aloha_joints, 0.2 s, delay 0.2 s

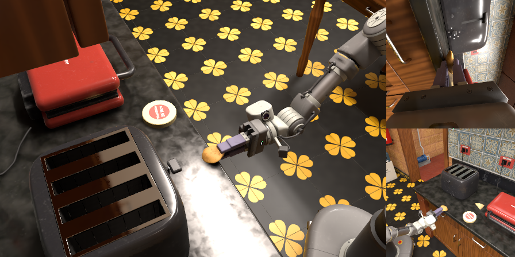R joints 59 116 46 89 67 39 -98, 549 76 12, 70 71 0, 0 0 100, 15. Torso joints 218. Camera 436 650 758, 21 -63 -75, -95 -32 0
[1.038, 2.017, 0.810, 1.557, 1.175, 0.688, -1.707, 0.16, 0.218]

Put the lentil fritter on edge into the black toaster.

[1.041, 1.996, 0.813, 1.588, 1.204, 0.674, -1.734, 0.13, 0.218]
